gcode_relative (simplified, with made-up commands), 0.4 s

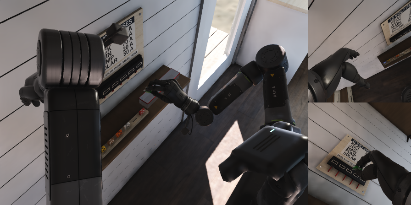R 525 -219 194, 95 13 -29, 28 8 96, 2, tips 15 39 124, 24 56 126, 6 56 125, -10 43 56, -22 42 51. L 453 150 505, 0 0 -100, -100 0 0, 96, tips 15 12 123, 21 -106 124, 4 -106 125, -13 -107 122, -28 -104 102. Base. Camera 127 289 906, 38 -51 -77, -79 -61 1

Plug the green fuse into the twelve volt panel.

T1 G91 G1 X-25.8 Y-58.8 Z17.6 A-1.8 B-2.8 C5.5 S0.0
T2 G91 G1 X-1.1 Y-0.8 Z0.5
